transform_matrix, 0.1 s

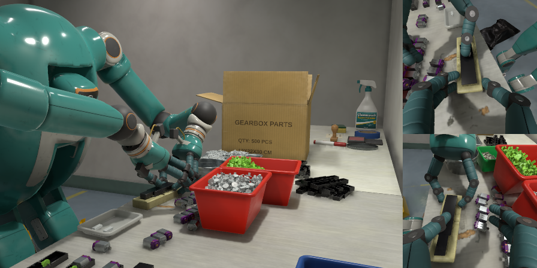R 405 18 53, 15 71 -69, 99 -9 12, 69, tips 0 -43 145, 12 43 146, -12 43 147. L 371 79 23, -12 -66 -74, -95 30 -12, 39, tips 0 29 145, 12 -27 146, -12 -29 146. Camera 816 -807 316, -37 91 -16, 93 38 0
right matrix: -0.022 0.989 0.148 0.405 0.699 -0.091 0.709 0.018 0.714 0.119 -0.690 0.053; gripper: 0.069; thumb: 0.000 -0.043 0.145; index: 0.012 0.043 0.146; middle: -0.012 0.043 0.147
left matrix: -0.302 -0.946 -0.120 0.371 -0.683 0.303 -0.665 0.079 0.665 -0.119 -0.737 0.023; gripper: 0.039; thumb: 0.000 0.029 0.145; index: 0.012 -0.027 0.146; middle: -0.012 -0.029 0.146

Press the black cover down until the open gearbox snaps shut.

right matrix: -0.023 0.988 0.151 0.405 0.705 -0.091 0.704 0.017 0.709 0.122 -0.694 0.045; gripper: 0.070; thumb: 0.000 -0.044 0.146
left matrix: -0.301 -0.946 -0.122 0.371 -0.683 0.303 -0.665 0.079 0.666 -0.117 -0.737 0.023; gripper: 0.025; thumb: 0.000 0.019 0.143; index: 0.012 -0.019 0.145; middle: -0.012 -0.020 0.144
